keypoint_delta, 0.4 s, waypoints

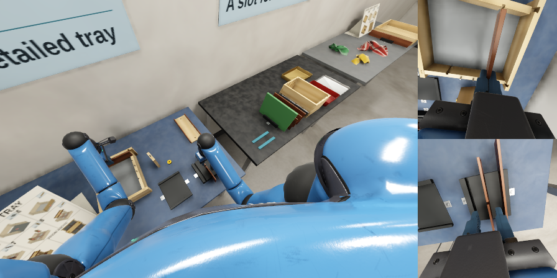R -19 724 315, -3 100 4, 83 0 56, 32. L -518 676 290, -5 100 5, -54 -7 84, 5. Base. Camera 856, 0 84 54, 100 0 0

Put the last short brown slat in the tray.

R496585506507500491506500492 L499501501503500496498499504 B500500500
